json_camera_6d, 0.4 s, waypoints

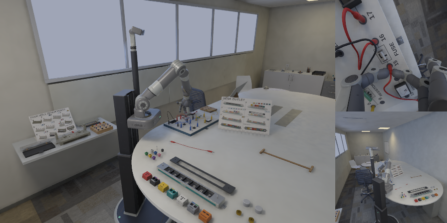R 185 29 2054, 1 91 42, -27 -41 87, 5, tips 0 -16 158, 30 96 176, 0 12 159, -30 97 175. Base. Camera 798, -2 -94 -35
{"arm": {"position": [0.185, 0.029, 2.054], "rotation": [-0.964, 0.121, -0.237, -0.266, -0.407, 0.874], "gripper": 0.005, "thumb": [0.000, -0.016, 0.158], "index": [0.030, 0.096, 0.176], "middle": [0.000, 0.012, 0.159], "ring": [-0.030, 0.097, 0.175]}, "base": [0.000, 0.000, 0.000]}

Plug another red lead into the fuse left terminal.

{"arm": {"position": [0.183, 0.030, 2.054], "rotation": [-0.964, 0.115, -0.239, -0.265, -0.408, 0.874], "gripper": 0.012, "thumb": [0.000, -0.022, 0.158], "index": [0.030, 0.119, 0.162], "middle": [0.000, 0.020, 0.160], "ring": [-0.030, 0.118, 0.163]}, "base": [0.000, 0.000, 0.000]}
